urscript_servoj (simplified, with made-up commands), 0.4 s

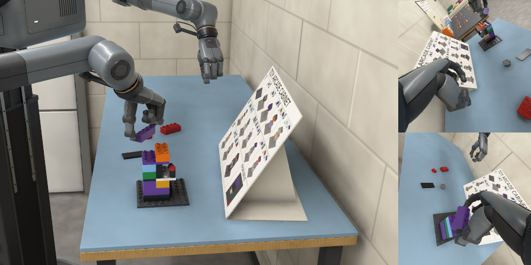R joints 22 59 -42 129 69 -59 -21, 432 -87 179, 2 1 -100, 20 98 1, 35, tips 18 14 117, 27 86 119, 6 45 64, -14 43 56. L joints -24 70 7 128 83 -55 -29, 417 330 191, 1 1 -100, -64 77 0, 7, tips 17 -30 107, 25 -63 108, 6 -44 75, -13 -40 67. Torso joints 794. Base. Camera 954 -977 617, -36 85 -39, 92 40 2
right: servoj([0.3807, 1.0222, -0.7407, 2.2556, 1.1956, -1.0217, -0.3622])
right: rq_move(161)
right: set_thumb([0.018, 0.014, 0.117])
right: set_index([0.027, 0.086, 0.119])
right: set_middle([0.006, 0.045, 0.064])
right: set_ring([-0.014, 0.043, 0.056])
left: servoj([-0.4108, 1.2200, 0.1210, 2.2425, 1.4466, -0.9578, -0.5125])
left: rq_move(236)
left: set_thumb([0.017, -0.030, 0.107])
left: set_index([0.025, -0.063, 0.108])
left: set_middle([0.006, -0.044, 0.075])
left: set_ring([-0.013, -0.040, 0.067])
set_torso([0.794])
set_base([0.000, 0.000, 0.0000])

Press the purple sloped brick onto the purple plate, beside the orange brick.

right: servoj([0.5500, 0.9417, -0.7848, 2.0573, 1.5205, -1.1812, -0.8457])
right: rq_move(202)
right: set_thumb([0.023, 0.043, 0.107])
right: set_index([0.024, 0.050, 0.108])
right: set_ring([-0.013, 0.043, 0.056])
left: servoj([-0.4128, 1.2198, 0.1229, 2.2436, 1.4475, -0.9579, -0.5130])
left: set_index([0.025, -0.062, 0.109])
set_base([0.000, 0.000, -0.0002])
